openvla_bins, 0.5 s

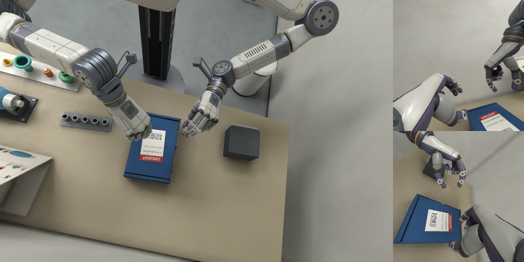R -181 -2 645, -27 44 86, 83 56 -3, 25, tips 15 19 124, 15 74 126, 6 44 74, -10 40 66, -21 39 59. L -31 -8 668, -65 71 27, -14 -45 88, 40, tips 15 -19 124, 23 -74 126, 6 -74 125, -10 -40 66, -22 -39 59. Camera 1612, 18 -31 -93

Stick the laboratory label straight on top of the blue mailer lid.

121 128 116 128 128 128 65 128 128 128 128 128 128 128 128 128 128 128 128 128 128 128 128 128 128 128 128 128 106 128 128 128 128 128 128 128 128 128 128 128 128 128 128 128
